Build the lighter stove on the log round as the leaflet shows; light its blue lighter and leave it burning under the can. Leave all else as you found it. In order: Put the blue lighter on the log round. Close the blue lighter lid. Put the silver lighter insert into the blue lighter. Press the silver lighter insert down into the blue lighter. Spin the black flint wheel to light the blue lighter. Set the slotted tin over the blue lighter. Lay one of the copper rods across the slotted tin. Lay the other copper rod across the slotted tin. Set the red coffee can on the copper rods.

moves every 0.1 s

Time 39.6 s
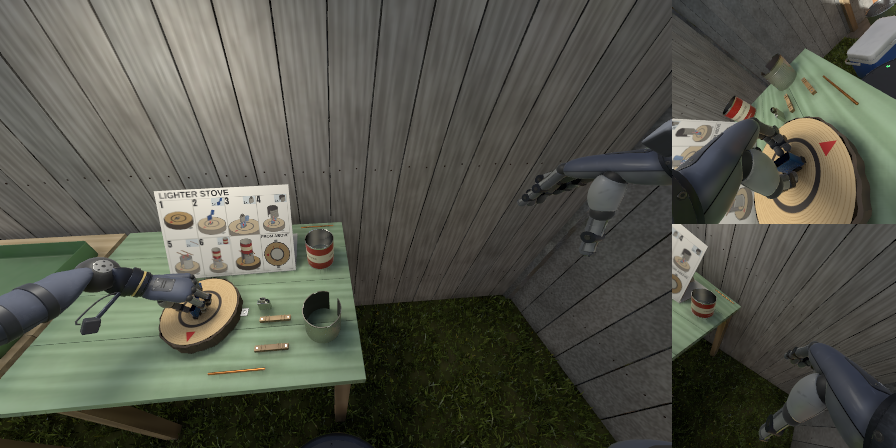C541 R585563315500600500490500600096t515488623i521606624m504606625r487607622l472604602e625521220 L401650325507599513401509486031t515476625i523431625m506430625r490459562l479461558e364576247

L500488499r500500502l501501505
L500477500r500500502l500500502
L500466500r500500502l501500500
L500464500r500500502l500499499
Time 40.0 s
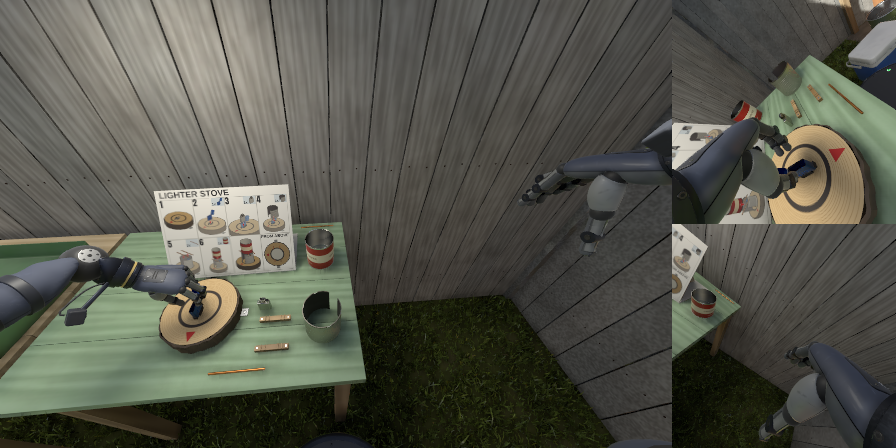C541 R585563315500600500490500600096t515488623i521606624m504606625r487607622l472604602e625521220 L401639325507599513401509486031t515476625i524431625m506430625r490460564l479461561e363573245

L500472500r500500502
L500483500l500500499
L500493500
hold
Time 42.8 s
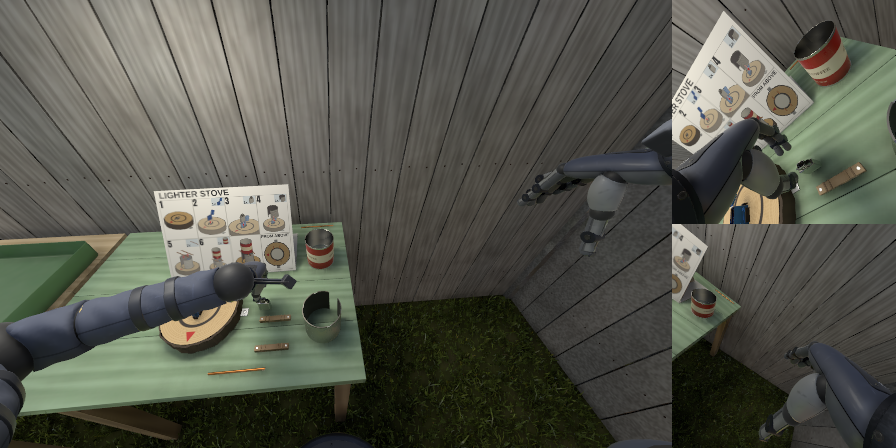C541 R585563315500600500490500600096t515488623i521606624m504606625r487607622l472604602e625521220 L444645335487599499510501400032t515477625i524430625m506429626r490460566l478461559e381589273

hold
L500505500499499500500
L499511501499498500500e503502503
L499516501499497500500
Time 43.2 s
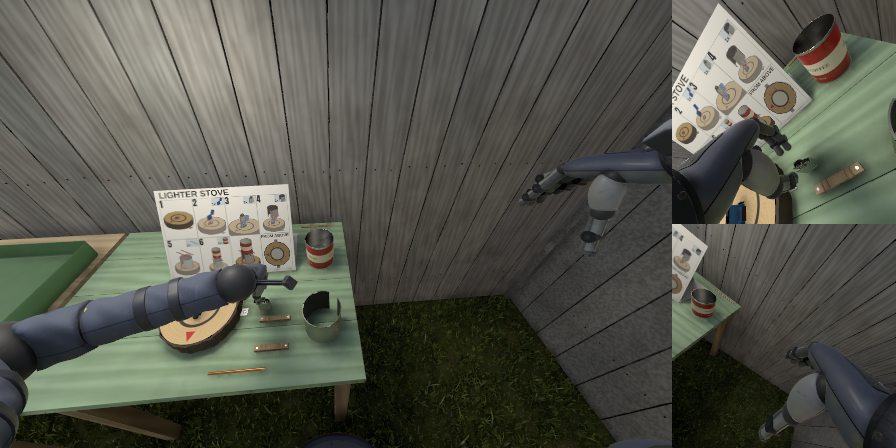C541 R585563315500600500490500600096t515488623i521606624m504606625r487607622l472604602e625521220 L444647335486599498512500401032t515477625i524430625m506429626r490460566l478461559e382590274

L500518502500497500500
L501518500
L500517500
L500516500
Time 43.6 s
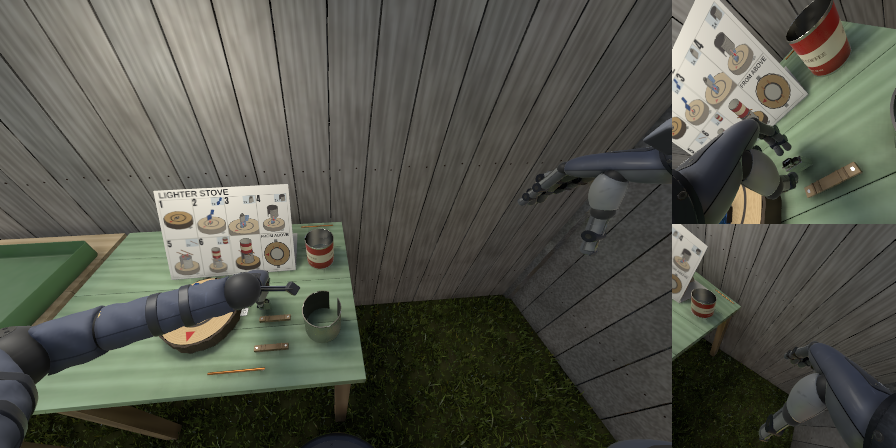C541 R585562315500600500490500600096t515488623i521606624m504606625r487607622l472604602e625521220 L444655335487599498514499401032t515477625i524430625m506429626r490460566l478461559e383593274

L500514500
L500511500
L500507500
L500504500
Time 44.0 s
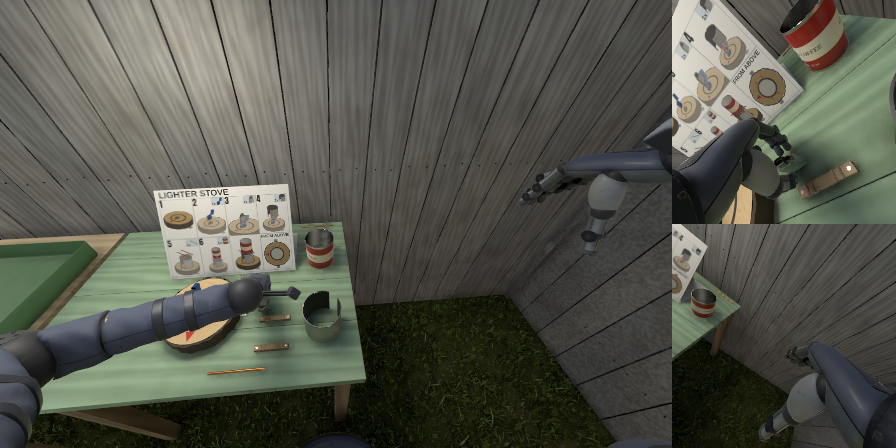C541 R585562315500600500490500600096t515488623i521606624m504606625r487607622l472604602e625521220 L444659335487599498514500401032t515477625i524430625m506429626r490460566l478461559e384595273

hold
L500500499
Lt500495500i500504500m500505500
Lt500494500i500505500
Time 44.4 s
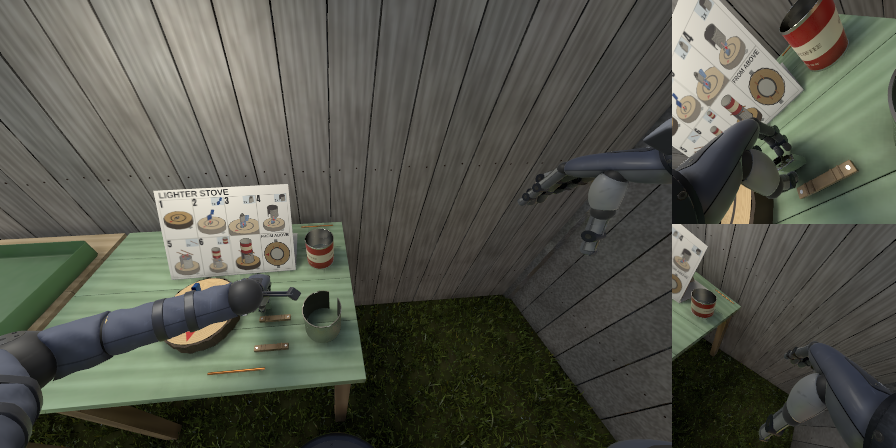C541 R585562315500600500490500600096t515488623i521606624m504606625r487607622l472604602e625521220 L444659335487599498514500401028t515475625i524431625m506432626r490460566l478461559e384595273

Li500505500m500506500
Lt500495500i500505500m500506500
Lt500496500i500505500m500506500
Lt500496500i500505500m500506500
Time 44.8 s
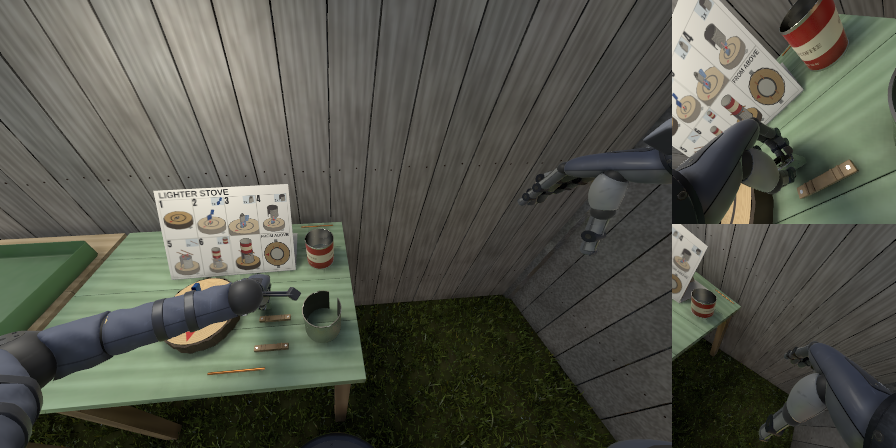C541 R585562315500600500490500600096t515488623i521606624m504606625r487607622l472604602e625521220 L444659335487599498514500401017t515469625i524437626m506438626r490460566l478461559e384595273

Lt500495500i500506500m500506500
Lt500495500i500506500m500506500
Lt500495500i500506500m500506500
Lt500500499i500506500m500501500
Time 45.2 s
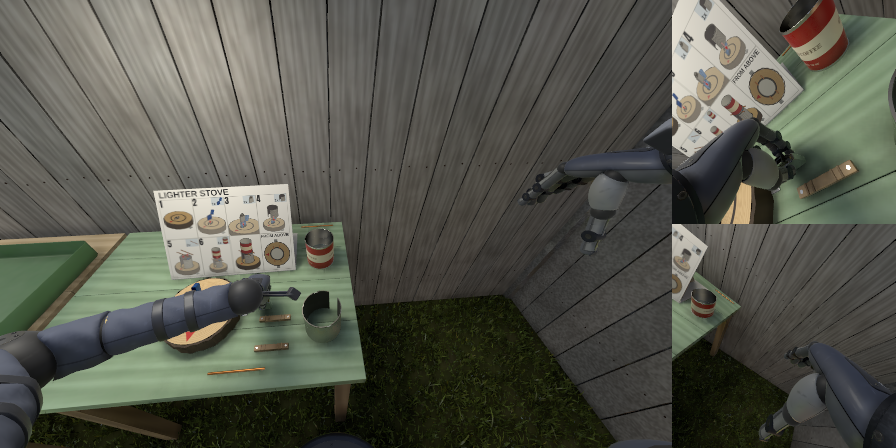C541 R585562315500600500490500600096t515488623i521606624m504606625r487607622l472604602e625521220 L444659335487599498514500401008t515466625i524443626m506444627r490460566l478461559e384595273

Lt500495498i499502499m500503498
Lt501490497i499503498m500504497r500500498l500500498
Lt501485496i499503498m499506497r500500497l501500497
Li499504498
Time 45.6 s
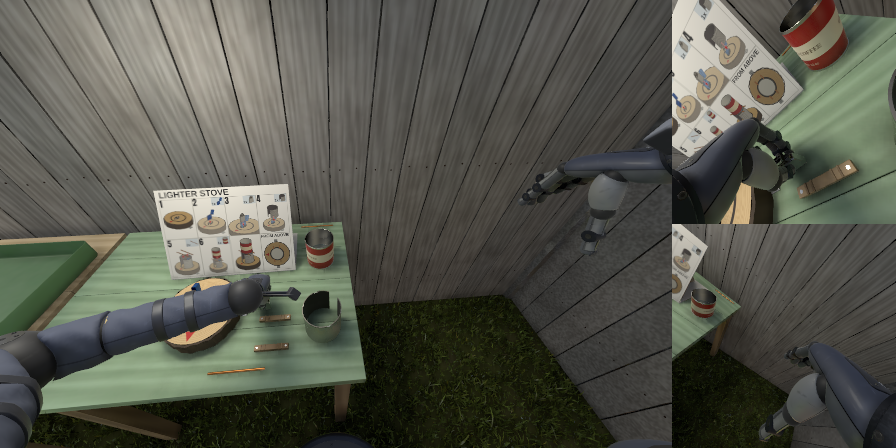C541 R585562315500600500490500600096t515488623i521606624m504606625r487607622l472604602e625521220 L444659335487599498514500401006t515465624i524444626m506444626r490460564l479461557e384595273

Li499506498r500500497l501499497
Lt501488496m500507497r500500497
Ll501499498
Lr500500497l500500498
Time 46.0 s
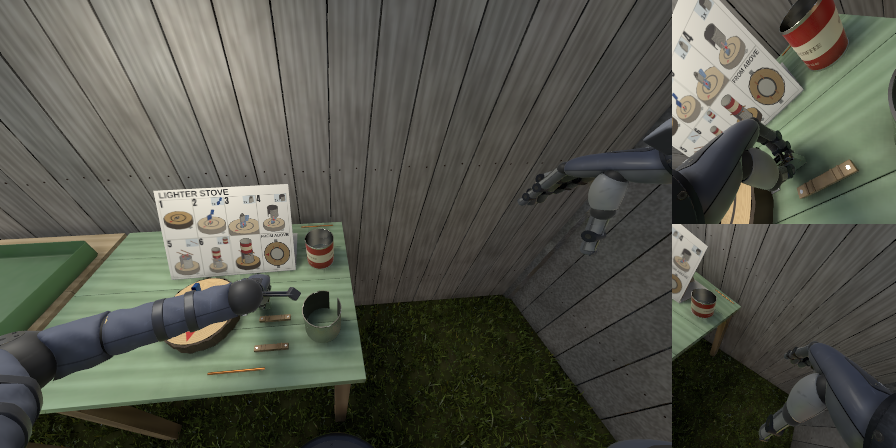C541 R585562315500600500490500600096t515488623i521606624m504606625r487607622l472604602e625521220 L444659335487599498514500401006t515465624i524444626m507444626r490460561l479460555e384595273

hold
Lr500499497l500500498
L500498500
L500495500
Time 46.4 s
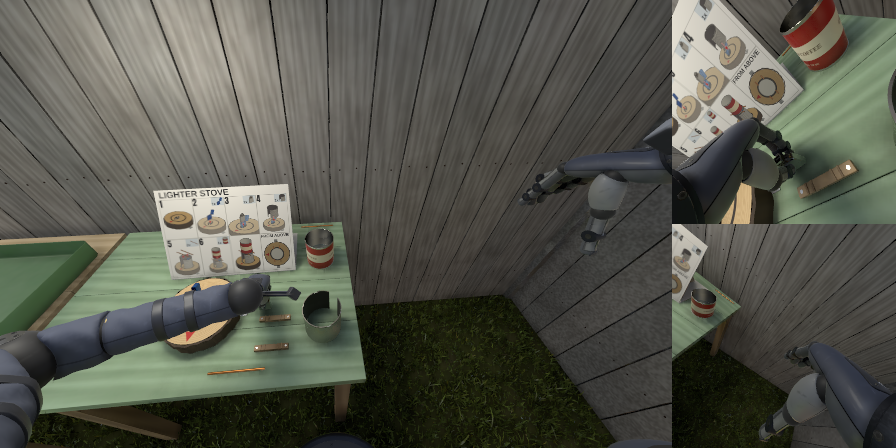C541 R585562315500600500490500600096t515488623i521606624m504606625r487607622l472604602e625521220 L444659335487599498514500401006t515465624i524444626m507444626r490459558l479460553e384595273

L499487500r500499498l500499499
L499479500500501500500e496488503
L498469500500502500500e492482502
L496462499500504500500r499499499l500499499
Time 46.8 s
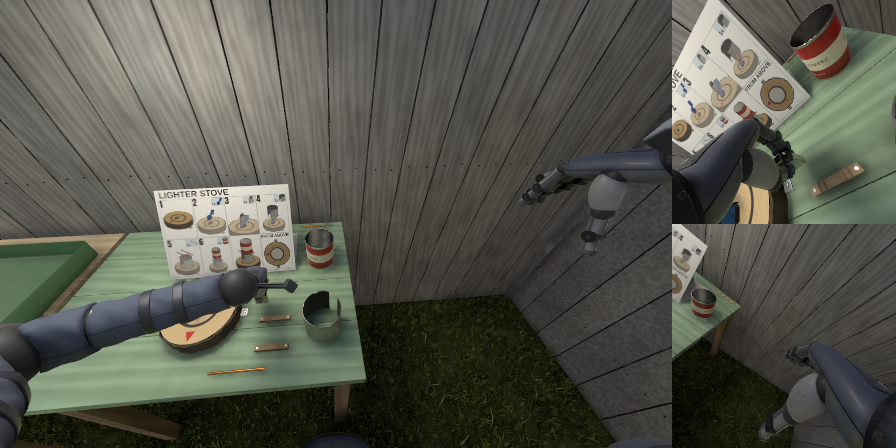C541 R585563315500600500490500600096t515488623i521606624m504606625r487607622l472604602e625521220 L444649335486599498511500401006t515465624i524444625m507444626r490458556l478459552e382591273

L491459497500509500500
L486461496500515500500
L480465496499521500500
L476470494499526500500
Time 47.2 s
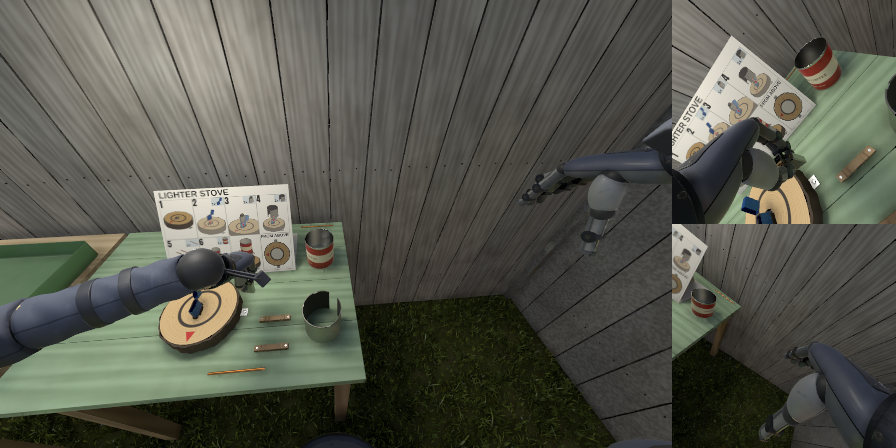C541 R585563315500600500490500600096t515488623i521606624m504606625r487607622l472604602e625521220 L437633334486599501486499401006t515465624i524444625m507444626r490458556l478458551e373581267

L474473493500528500500
L473477493500529500500
L473482494500530499500
L473487494500530499500
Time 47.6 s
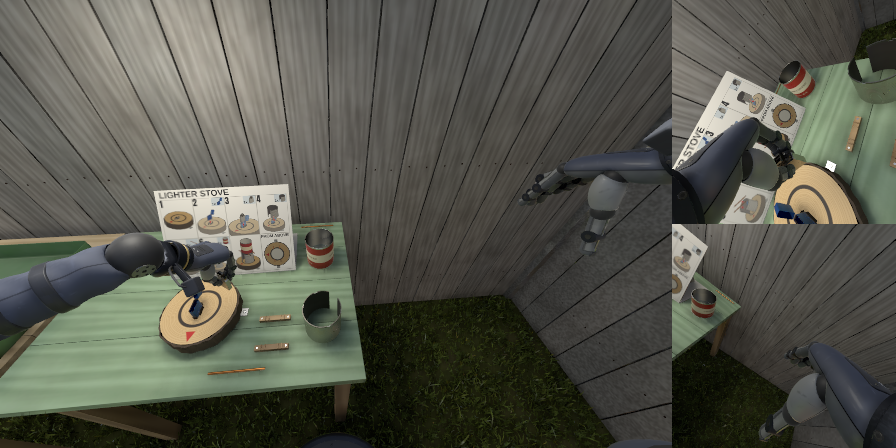C541 R585563315500600500490500600096t515488623i521606624m504606625r487607622l472604602e625521220 L427624331487599506450499414006t515465624i524444625m507444626r490458556l478458551e364571251

L472493494500529500500
L472497494500529500500
L472500494499530500500
L472500494500530499500
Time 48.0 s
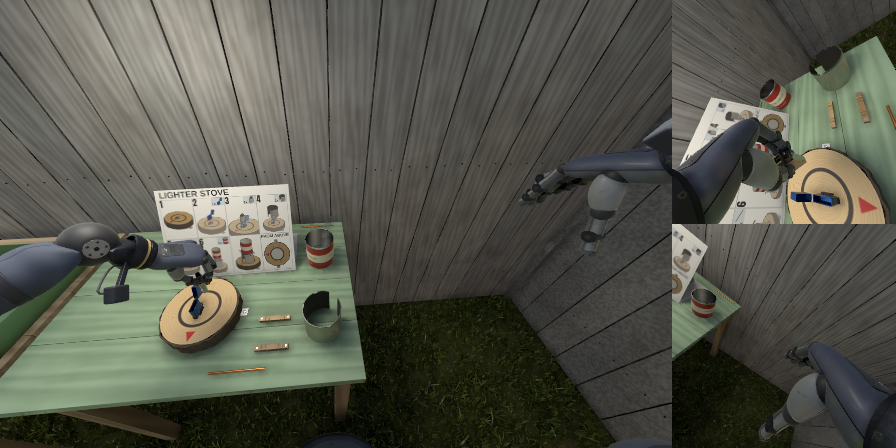C541 R585563315500600500490500600096t515488623i521606624m504606625r487607622l472604602e625521220 L413622328492599511415499448006t515465624i524444625m507444626r490458556l478458551e361567242

L473501494500530499500
L475504494500528500500
L480511495500524500500e502503508
L484519497500519500500e502502508
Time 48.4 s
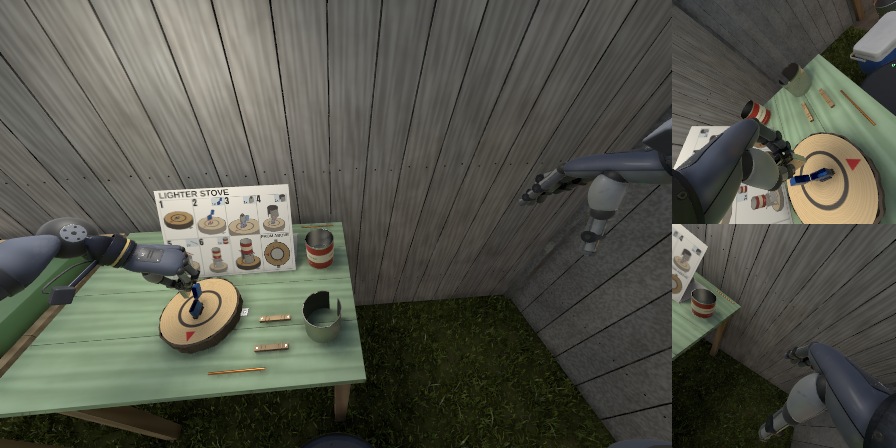C541 R585563315500600500490500600096t515488623i521606624m504606625r487607622l472604602e625521220 L405624326497599514402500480006t515465624i524444625m507444626r490458556l478458551e362568243

L490526498500511500500
L495529499500505501500
L498524499
L499516499
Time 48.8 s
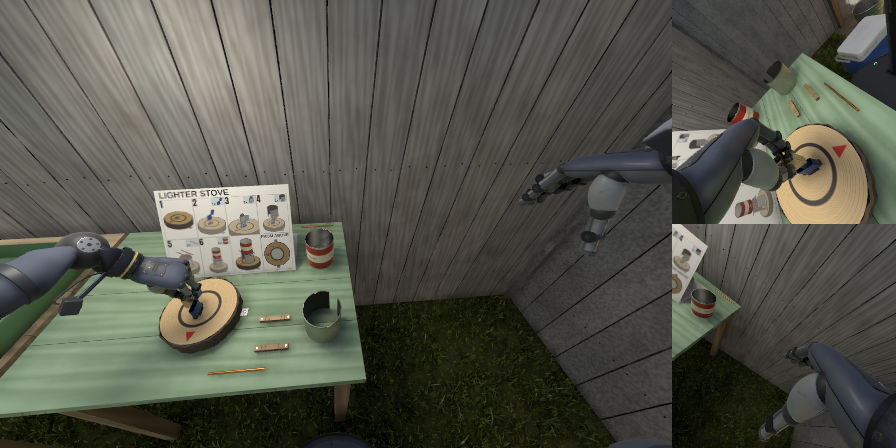C541 R585563315500600500490500600096t515488623i521606624m504606625r487607622l472604602e625521220 L401635325498599514400499491006t515465624i524444625m507444626r490458556l478458551e363571245

L500508500500500500500
hold
hold
hold
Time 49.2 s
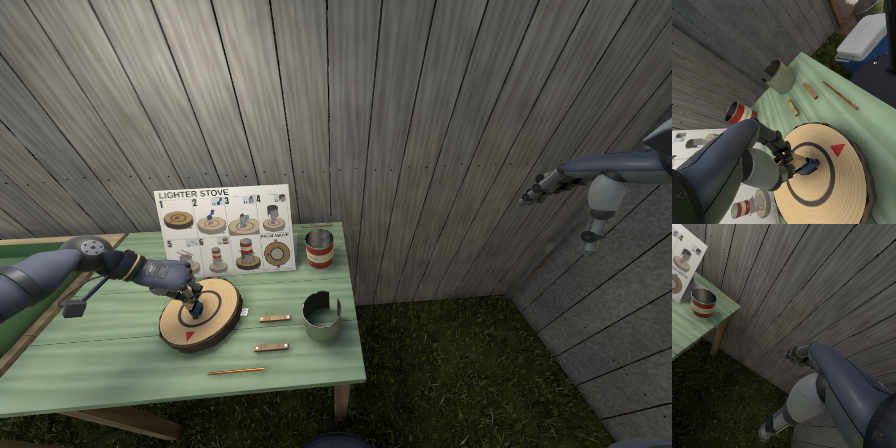C541 R585563315500600500490500600096t515488623i521606624m504606625r487607622l472604602e625521220 L401638326498599514400499491006t515465624i524444625m507444626r490458556l478458551e363572245

hold
L499500499503501496500
L498500498507503491500
L496501497510503488500
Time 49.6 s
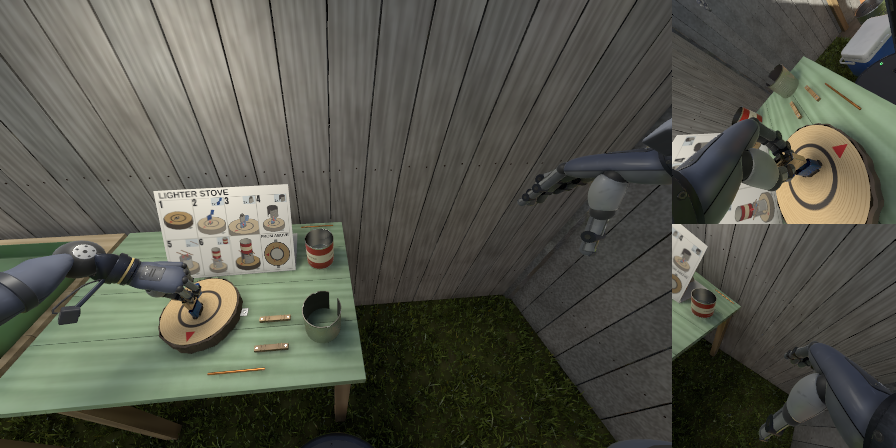C541 R585563315500600500490500600096t515488623i521606624m504606625r487607622l472604602e625521220 L401638325507598520401509494006t515465624i524444625m507444626r490458556l478458551e362572243

L495501498511503487500
L496501498509502489500
L497502499507501491500
L498504500504501495500
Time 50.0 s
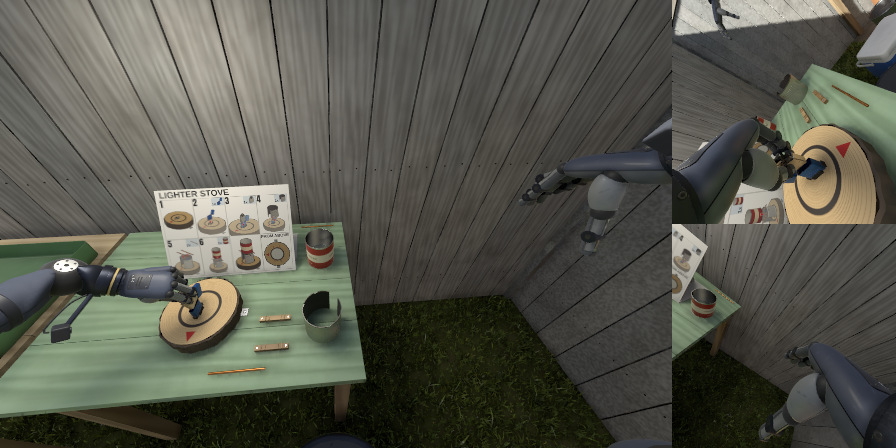C541 R585563315500600500490500600096t515488623i521606624m504606625r487607622l472604602e625521220 L400638325522592532403524498006t515465624i524444625m507444626r490458556l478458551e362573239

L499504500
L500503499
L499502498
L498502498
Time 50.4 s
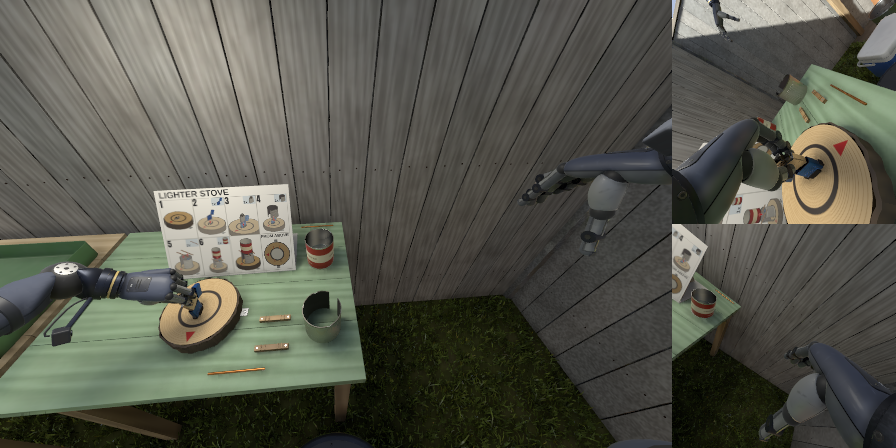C541 R585563315500600500490500600096t515488623i521606624m504606625r487607622l472604602e625521220 L400640325523592532403524499006t515465624i524444625m507444626r490458556l478458551e362574239

L498501498
L498501498
L498501498t502488497i498506498r500499500
L500501499499500502500
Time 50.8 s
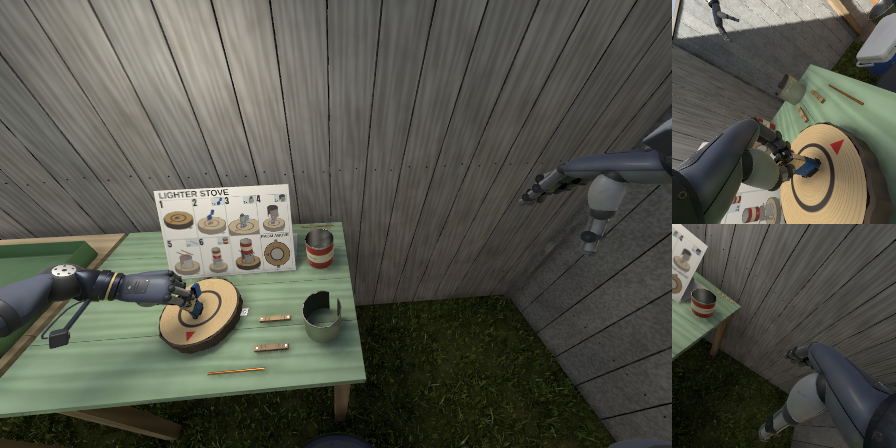C541 R585563315500600500490500600096t515488623i521606624m504606625r487607622l472604602e625521220 L399640324523592532403524499006t515465624i524444626m507444626r490457556l478458551e362574238

L502501500497501505500
L503502501496501507500
L504502502495501507500
L505503503493501509500
